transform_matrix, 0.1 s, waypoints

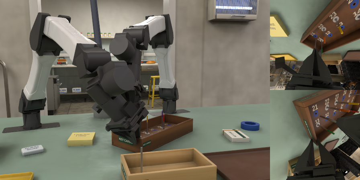R 447 -32 43, 7 63 -77, -36 74 57, 15. L 376 -16 85, 35 -22 -91, 55 83 1, 3. Camera 1027 -263 262, -92 37 -14, 37 93 -1
right matrix: -0.931 -0.360 0.068 0.447 -0.239 0.737 0.633 -0.032 -0.277 0.573 -0.771 0.043; gripper: 0.015
left matrix: -0.757 0.552 0.350 0.376 0.505 0.834 -0.222 -0.016 -0.414 0.008 -0.910 0.085; gripper: 0.003

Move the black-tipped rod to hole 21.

right matrix: -0.930 -0.361 0.070 0.447 -0.236 0.732 0.639 -0.032 -0.283 0.578 -0.766 0.042
left matrix: -0.754 0.557 0.349 0.377 0.510 0.830 -0.225 -0.021 -0.415 0.009 -0.910 0.077; gripper: 0.000
